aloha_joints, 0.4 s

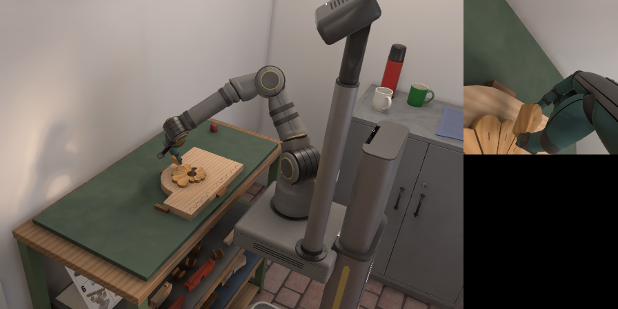R joints -149 -36 -118 109 -81 74 87, 488 36 94, -17 -33 -93, 89 -46 0, 25, tips 13 13 105, 12 63 106, 5 37 56. Torso joints 569. Base. Camera -276 1124 948, 38 -76 -53, -87 -49 7
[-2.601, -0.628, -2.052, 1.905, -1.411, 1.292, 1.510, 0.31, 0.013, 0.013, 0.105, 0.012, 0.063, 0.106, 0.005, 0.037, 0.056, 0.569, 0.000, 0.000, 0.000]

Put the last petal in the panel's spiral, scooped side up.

[-2.623, -0.699, -2.055, 1.826, -1.300, 1.535, 1.737, 0.12, 0.013, 0.017, 0.104, 0.013, 0.058, 0.104, 0.005, 0.037, 0.056, 0.569, 0.000, 0.000, 0.000]
